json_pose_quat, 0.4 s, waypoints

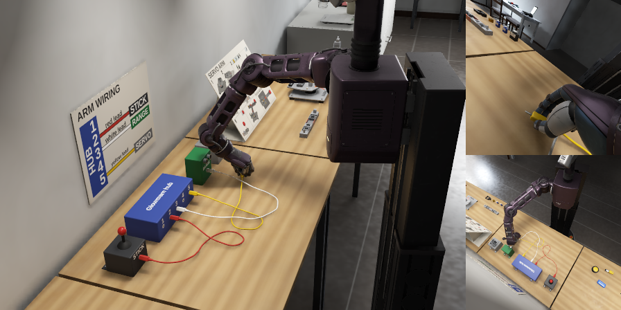R 375 -364 31, -1 -21 -98, -100 5 0, 8, tips 12 29 104, 20 49 105, 6 51 104, -8 34 51, -17 33 47. Base. Camera 218 1192 1003, 10 -86 -50, -99 -10 -4
{"arm": {"position": [0.375, -0.364, 0.031], "rotation": [0.076, 0.686, -0.720, 0.072], "gripper": 0.008, "thumb": [0.012, 0.029, 0.104], "index": [0.020, 0.049, 0.105], "middle": [0.006, 0.051, 0.104], "ring": [-0.008, 0.034, 0.051], "little": [-0.017, 0.033, 0.047]}, "base": [0.000, 0.000, 0.000]}

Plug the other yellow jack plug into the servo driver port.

{"arm": {"position": [0.375, -0.364, 0.053], "rotation": [0.073, 0.687, -0.719, 0.069], "gripper": 0.000, "thumb": [0.014, 0.044, 0.099], "index": [0.019, 0.042, 0.103], "middle": [0.005, 0.045, 0.102], "ring": [-0.009, 0.034, 0.049], "little": [-0.017, 0.033, 0.044]}, "base": [0.000, 0.000, 0.001]}
